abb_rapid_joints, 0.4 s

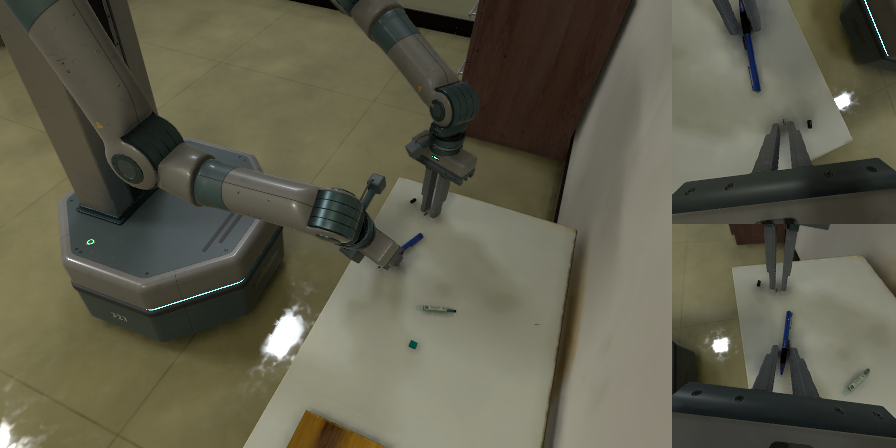R joints 17 1 0 75 34 -77 112, 632 -110 17, 26 53 -81, 90 -43 0, 22. L joints 51 4 -67 44 -131 74 -76, 676 58 12, 0 0 -100, -91 42 0, 16. Torso joints 540. Camera 748 -750 748, -24 66 -71, 93 36 2
T_ROB_R: MoveAbsJ [16.9,0.5,0.4,75.2,33.8,-76.9,111.6], vmax, fine, tool0;
T_ROB_R: g_MoveTo 21.5;
T_ROB_L: MoveAbsJ [50.6,3.7,-67.4,44.5,-131.0,74.2,-76.5], vmax, fine, tool0;
T_ROB_L: g_MoveTo 15.7;
Set_torso [539.9];

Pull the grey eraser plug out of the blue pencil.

T_ROB_R: MoveAbsJ [16.1,1.6,1.0,82.4,34.1,-82.7,114.6], vmax, fine, tool0;
T_ROB_R: g_MoveTo 28.5;
T_ROB_L: MoveAbsJ [47.8,10.7,-65.9,61.5,-134.4,76.4,-69.7], vmax, fine, tool0;
